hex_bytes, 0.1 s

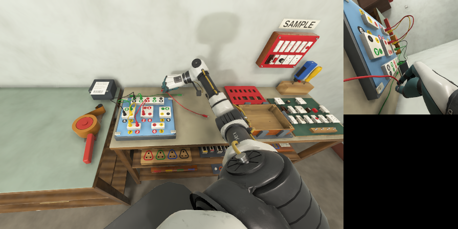R -15 502 596, -49 81 32, -83 -32 -45, 0, tips 14 38 125, 17 53 126, 7 44 66, -10 42 59, -22 40 54. Base. Head -38 46. Camera 578, 4 77 64, 100 -5 0

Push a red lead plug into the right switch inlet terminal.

88286B76F7F28DA8FDFFF800800800800800800800800800800800800800800800800800800800800
